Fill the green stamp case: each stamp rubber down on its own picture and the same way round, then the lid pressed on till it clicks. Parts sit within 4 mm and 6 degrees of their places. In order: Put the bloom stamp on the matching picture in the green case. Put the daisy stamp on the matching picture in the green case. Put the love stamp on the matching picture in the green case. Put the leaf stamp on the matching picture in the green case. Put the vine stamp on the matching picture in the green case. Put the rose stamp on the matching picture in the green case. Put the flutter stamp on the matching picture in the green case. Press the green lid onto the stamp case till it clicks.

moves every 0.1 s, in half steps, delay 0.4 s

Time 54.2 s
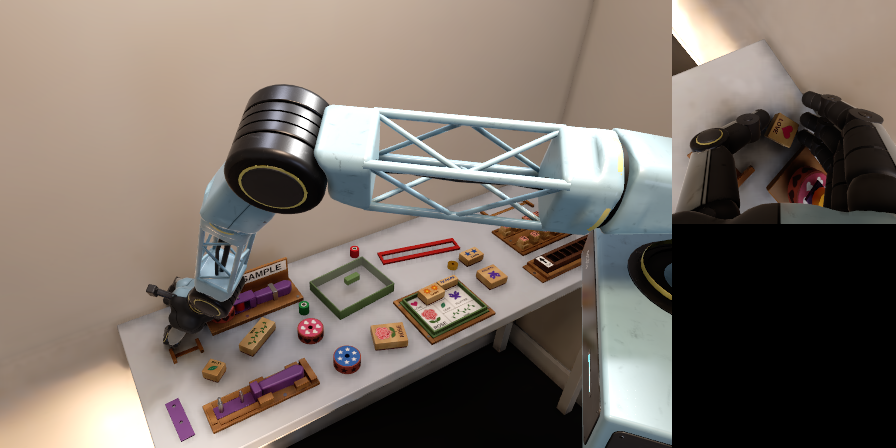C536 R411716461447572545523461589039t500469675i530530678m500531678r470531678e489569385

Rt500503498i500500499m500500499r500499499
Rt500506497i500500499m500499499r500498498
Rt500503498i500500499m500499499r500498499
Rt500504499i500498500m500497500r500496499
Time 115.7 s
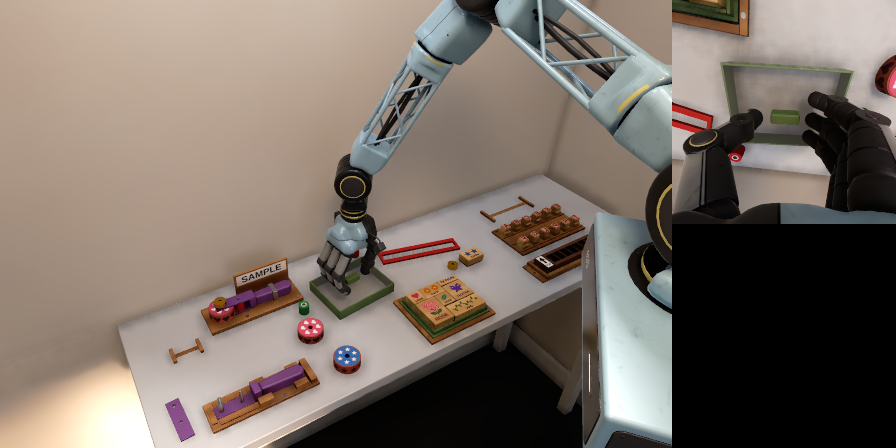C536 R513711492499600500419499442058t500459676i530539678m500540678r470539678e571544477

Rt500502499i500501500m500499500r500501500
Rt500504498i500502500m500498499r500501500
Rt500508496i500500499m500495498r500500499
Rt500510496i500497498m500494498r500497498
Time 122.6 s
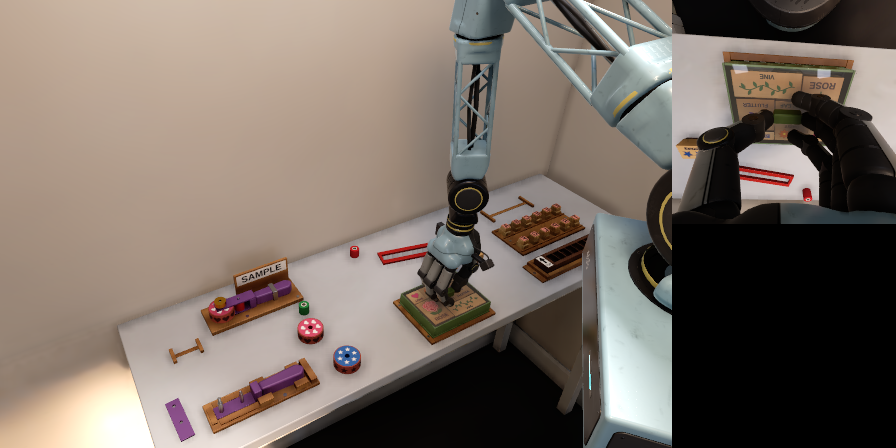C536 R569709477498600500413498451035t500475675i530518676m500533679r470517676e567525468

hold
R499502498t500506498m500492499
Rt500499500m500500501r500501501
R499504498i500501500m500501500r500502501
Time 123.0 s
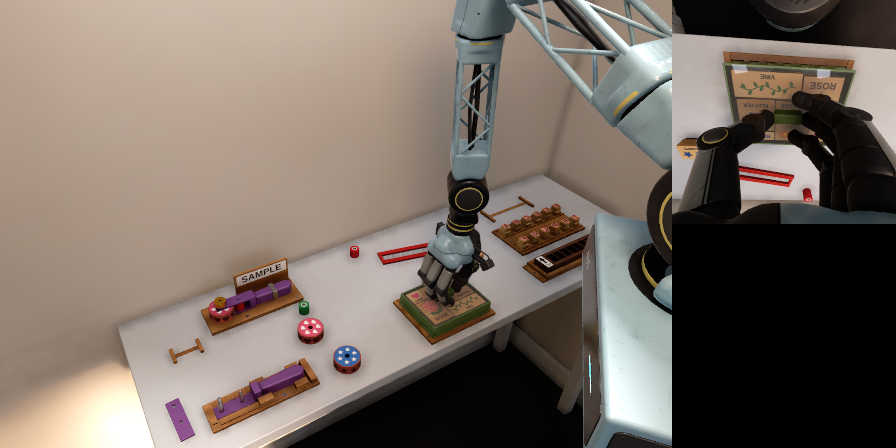C536 R569709477497600500413498451035t500475675i530518676m500533678r470516676e568525469

Rt500499500i500502500m500501500
Rt500499500m500502500r500502500
Rt500499500i500502500m500502500r500503500
Rt500494500i500506500m500507500r500507500
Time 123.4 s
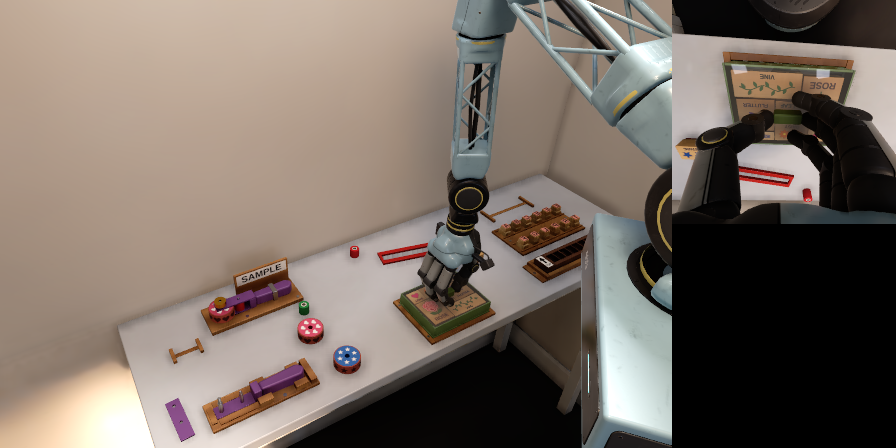C536 R569709477497600500413497451036t500474675i530519676m500533679r470517676e568525469

Rt500489501i500512501m500510500r500513501
Rt500487501i500512501m500510500r500512501
Rt500487502m500508500r500509501
Rt500488502i500504501r500505501
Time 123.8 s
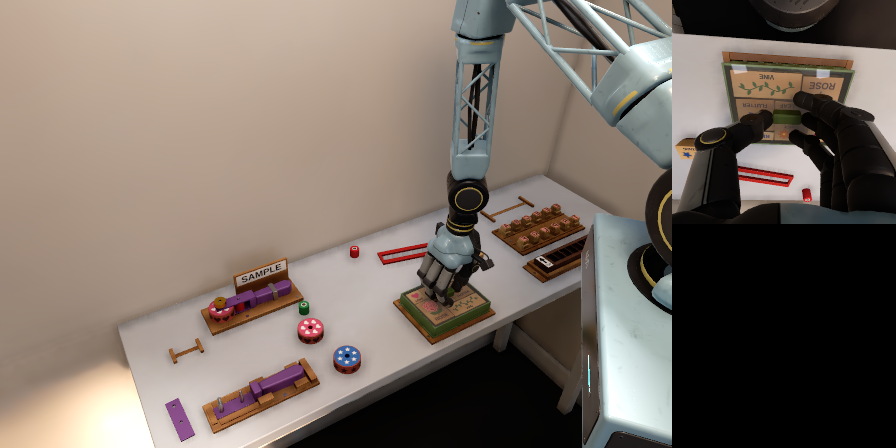C536 R569709477497600500413498451038t500473674i530521676m500535678r470521676e568525469

R503498501t500489502i500502501m500498500
R503478501m500496500
R500458500t500488501i500505500m500499500r500505500
R501456497504500502500t500494500i500508500m500504500r500508500
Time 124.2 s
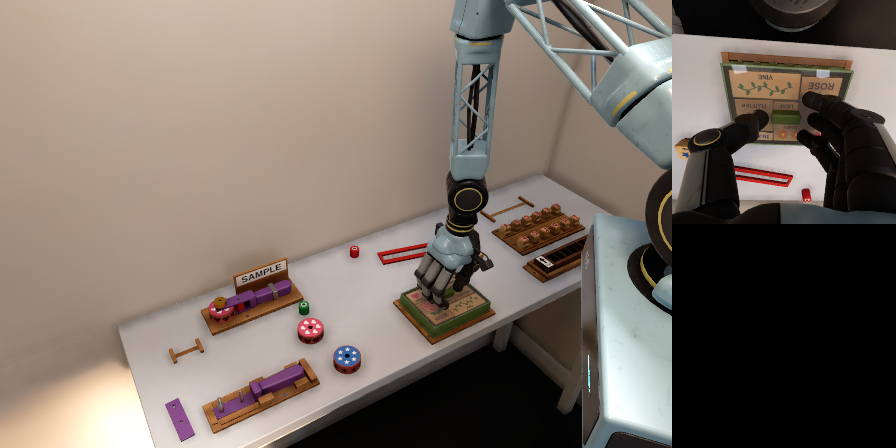C536 R569709476497600500413498451055t500466674i530533677m500544678r470532678e567525468

R501468495507500505500t500495500i500511500m500508500r500511500
R498476497512500505500t500495500i500511500m500511500r500512500
R497476499515500505500t500494500i500510500m500510500r500510500
R502474499515500505500m500505500
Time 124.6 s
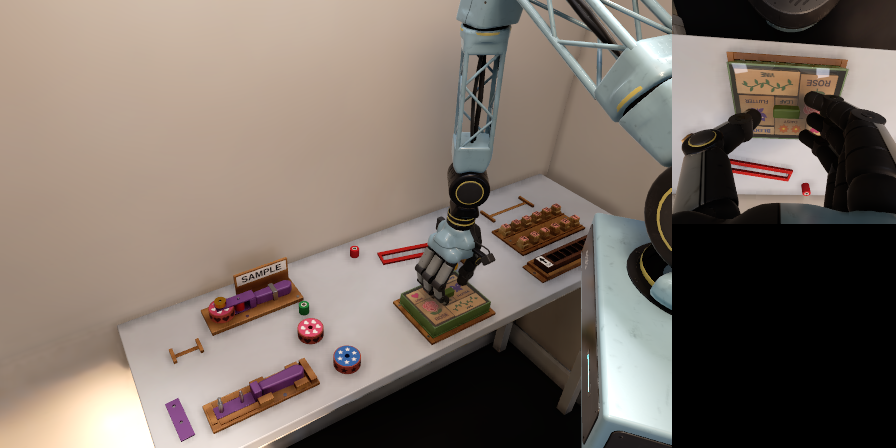C536 R570703476497600501413498451066t500454676i530537678m500543678r470537678e570519466

R501468497520500507500m500501500e422494445
R501458497528500509500m500499500e421494439
R501452497534500511500m500498500r500501500
R502452496534500511500m500497500
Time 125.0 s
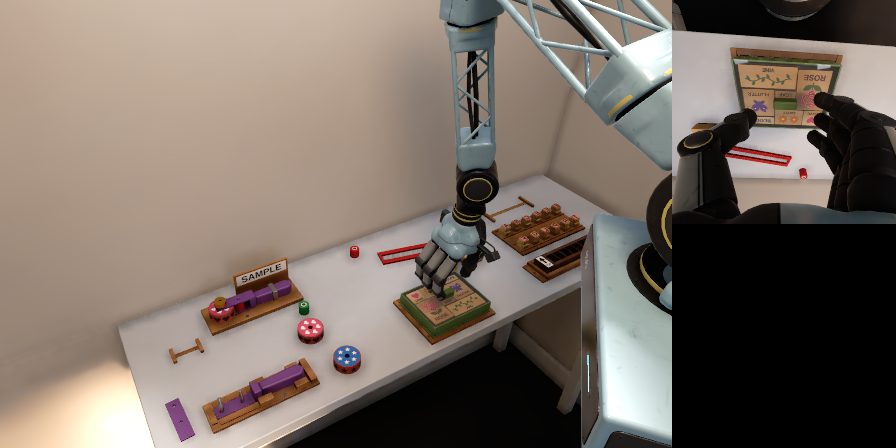C536 R569698476493599510413498451082t500449676i530549678m500554678r470549678e553517456

R501460497528500509500
R501472497521500509500
R499484498513500506500
hold
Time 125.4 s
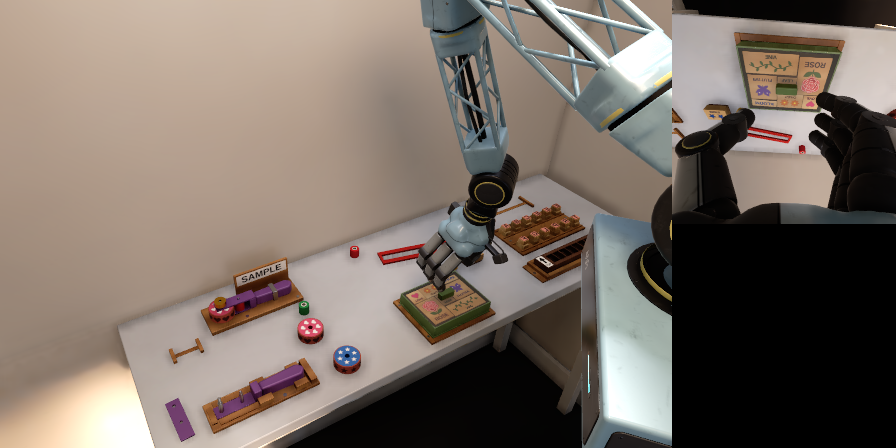C536 R569688476485594532413502451081t500448676i530550678m500552678r470550678e539516445

R500500500
hold
hold
hold
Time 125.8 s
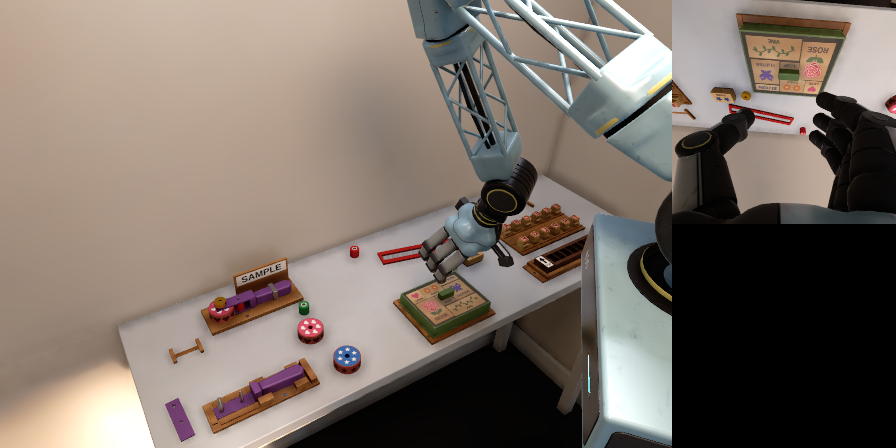C536 R569684476482590539413503451081t500447676i530550678m500551678r470550678e534517441

hold
hold
hold
hold
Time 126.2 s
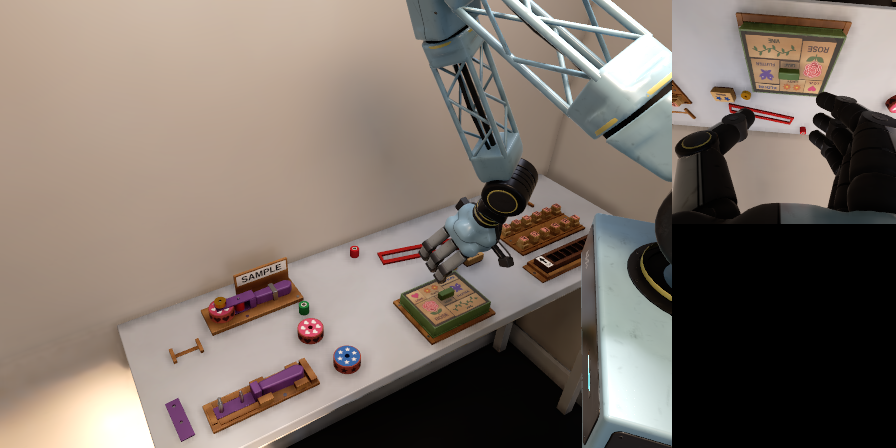C536 R569685476482590539413503451081t500447676i530550678m500551678r470550678e534518441

hold
hold
hold
hold
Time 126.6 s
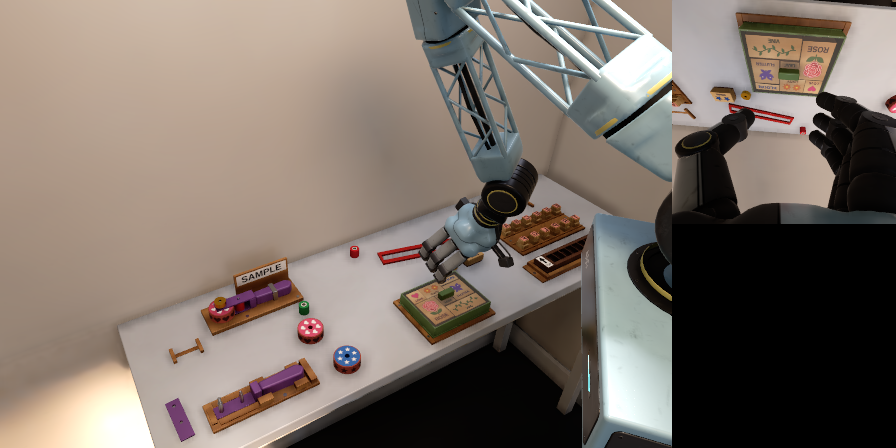C536 R569685476482590539413503451081t500447676i530550678m500551678r470550678e534518441

done
